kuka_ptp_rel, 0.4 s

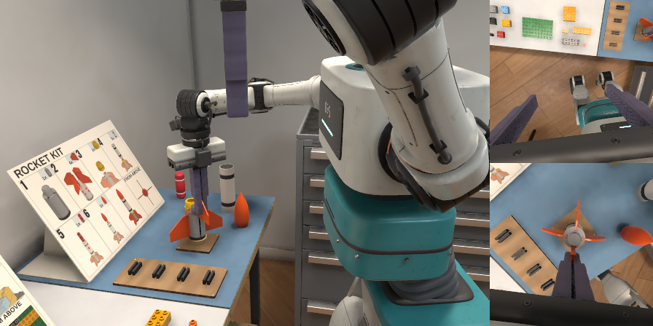R joints 72 50 -71 116 -98 99 122, 408 -212 117, 0 0 -100, -86 -51 0, 2. L joints 144 38 -90 98 -40 114 -109, 301 168 472, 0 0 -100, 0 -100 0, 128. Torso joints 346. Base. Camera 292 736 590, 0 -93 -35, -100 1 -3

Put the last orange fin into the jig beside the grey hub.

R: PTP_REL {A1 -3.53, A2 0.04, A3 -1.94, A4 -0.62, A5 -4.02, A6 -3.49, A7 -0.75}
R: GRIP(0.1)
